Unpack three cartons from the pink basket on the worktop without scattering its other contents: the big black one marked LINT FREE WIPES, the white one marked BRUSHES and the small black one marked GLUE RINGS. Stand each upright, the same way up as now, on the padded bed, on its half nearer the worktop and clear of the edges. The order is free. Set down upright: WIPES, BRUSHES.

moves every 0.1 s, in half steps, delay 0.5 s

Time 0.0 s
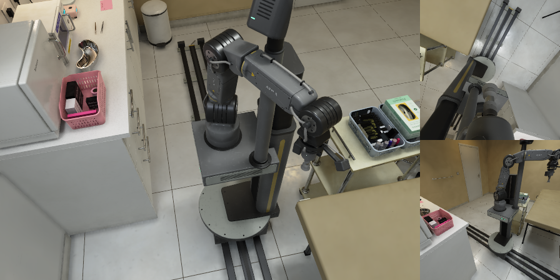C553 R555694370501600494437496422040e503650443

hold
B500496500
B500487500
B500475500
B500463500
B500452500
B500444501
B500439501
B500438500
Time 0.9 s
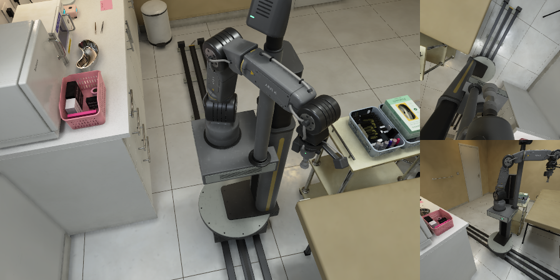C553 R555694373501600494437496422040e503650446

B500438500
B500441501
B499447501
B499455500
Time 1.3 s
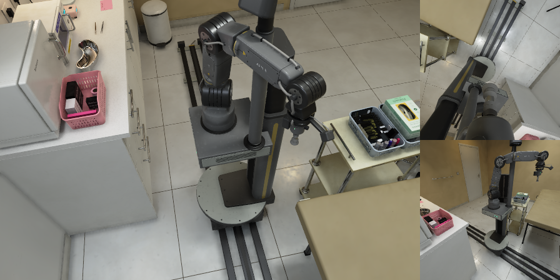C553 R551694395501600494438496422040e499650465

B500465500
B500477500
B500489500
hold
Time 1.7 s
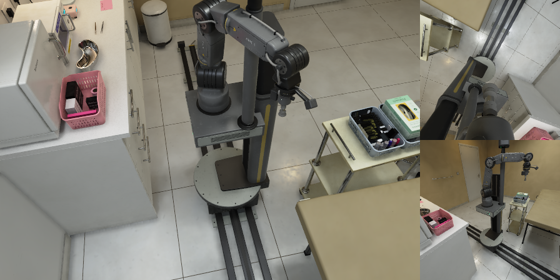C553 R546693422501600494438496422040e494650492

hold
hold
hold
hold
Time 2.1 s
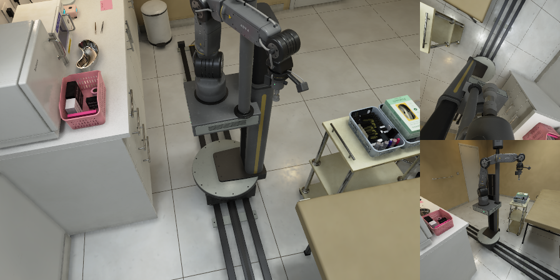C553 R544693436501600494438496422040e492650508

R482502493497500500500
R460504486494502500500
R438506477491504503500
R421510468489504503500
R401512463486506503500
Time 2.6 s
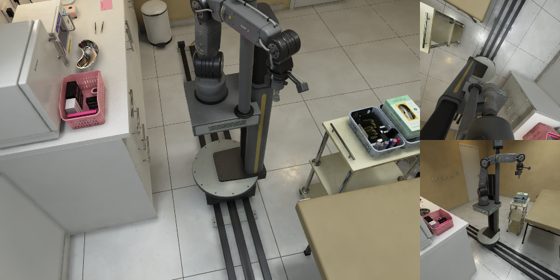C553 R544694435501600494438496422040e492650509

R387512463484506504500
R381512462484506504500
R380514467484506504500
R377514472486508503500
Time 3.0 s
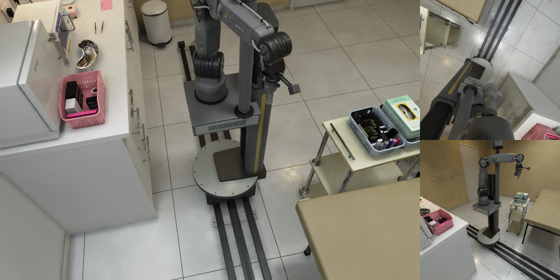C553 R536694433500600490437492423040e491649512

R376514479487508504500
R376514485487506504500
R376514491489506506500
R374516501490508507500
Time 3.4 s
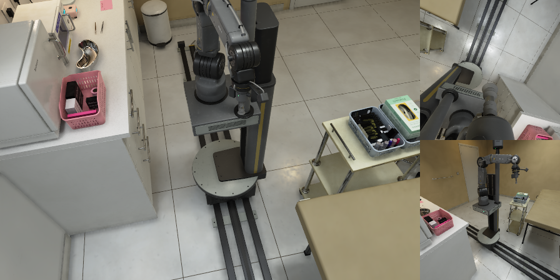C553 R512697424497598479434483427040e490648519

R375516508493508507500
R378514519494508506500
R378516528496508507500
R381514539499508507500
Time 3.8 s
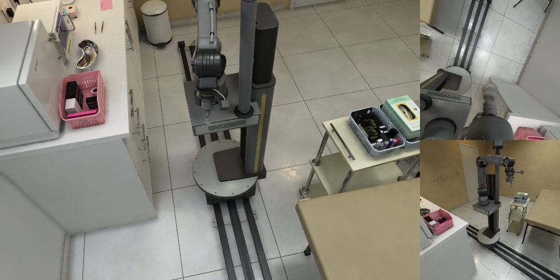C553 R484700419494595470431474433040e490648522

R385514546500508508500
R388514557503508509500
R392514564506508509500
R395514570506508509500
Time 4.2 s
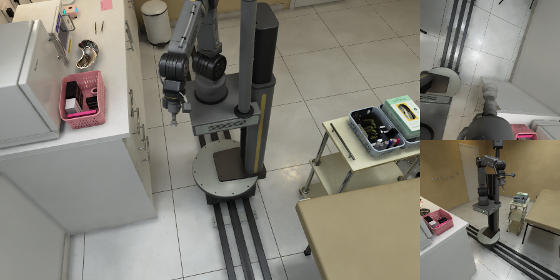C553 R457704421487593465428467439040e488648522

R398514573506508509500
R401516576507508507500
R402518577507508504500
R402518577507508504500
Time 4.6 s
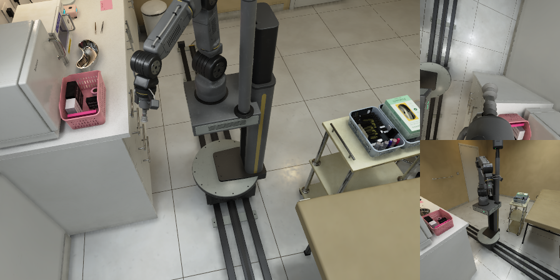C553 R431707431480592466427463443040e486648522

R403518579507508504500
R405518580508508503500
R406520581507506501500
R406522584507506501500
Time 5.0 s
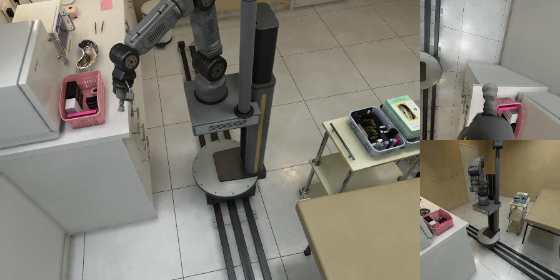C553 R411710445474592470426461445040e482648522

R408522583508506500500
R409522584509506497500
R410524586509506497500
R412524587507506499500
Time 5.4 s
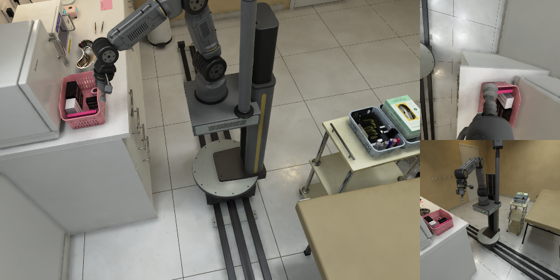C553 R387714465470593478423463448040e475649520

R412524587509506497500
R413524586509506497500
R417524584509506497500
R430520575509506497500
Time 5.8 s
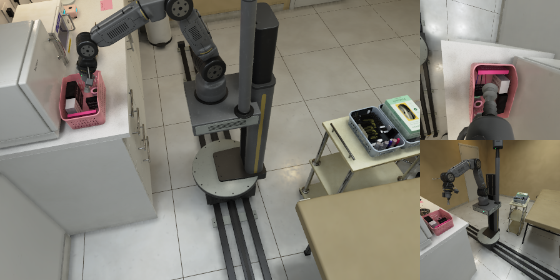C553 R368719481470594484421466449040e462653517

R442518560506504497500
R457514545504502499500
R472510531504502499500
R486504514
